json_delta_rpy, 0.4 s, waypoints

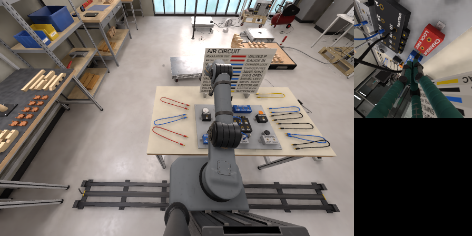R 633 -236 129, -21 -60 -77, 24 73 -64, 6. Base. Head 0 57. Camera 10 169 841, 54 0 -84, 0 -100 0

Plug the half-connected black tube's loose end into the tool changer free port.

{"arm": {"position": {"x": -0.1, "y": 1.9, "z": -12.1}, "rotation": {"roll": -1.4, "pitch": 1.7, "yaw": -1.2}, "grip": 0.00}, "base": {"forward": 0.0, "left": -0.2, "turn_left": 0.0}}
